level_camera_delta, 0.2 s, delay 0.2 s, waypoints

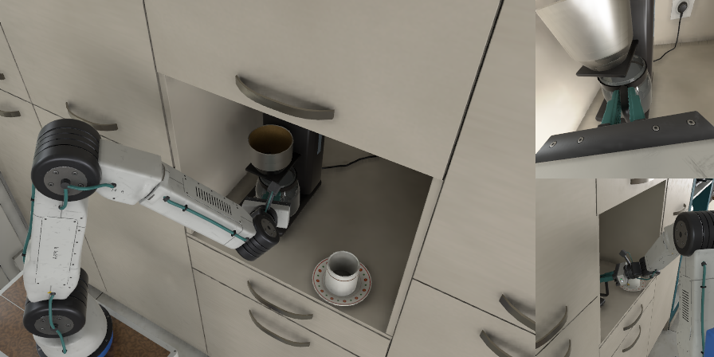R 8 1014 932, 18 38 91, 98 0 -19, 14. Camera 1172, 0 71 70, 100 1 0

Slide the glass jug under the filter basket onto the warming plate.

R480510514500500500518
